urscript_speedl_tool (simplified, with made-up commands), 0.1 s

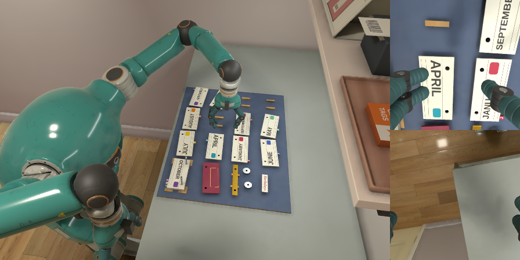R -163 681 321, 0 100 0, 27 0 96, 126, tips 0 -75 146, 12 74 147, -12 74 147. L 110 846 885, -1 100 -1, 99 0 -15, 58, tips 0 38 145, 12 -37 146, -12 -37 146. Base. Camera 1754, 0 70 71, 100 0 0

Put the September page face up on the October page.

right: speedl(in_tool([0.000, 0.000, 0.000, 0.00, 0.00, 0.00]), a=5)
right: rq_move(0)
right: set_thumb([0.000, 0.000, 0.000])
right: set_index([0.000, 0.000, 0.000])
right: set_middle([0.000, 0.000, 0.000])
left: speedl(in_tool([0.214, 0.156, 0.040, 0.00, 0.00, 0.00]), a=5)
left: rq_move(136)
left: set_thumb([0.000, 0.000, 0.000])
left: set_index([0.000, 0.000, 0.000])
left: set_middle([0.000, 0.000, 0.000])
set_base([0.000, 0.000, 0.00])
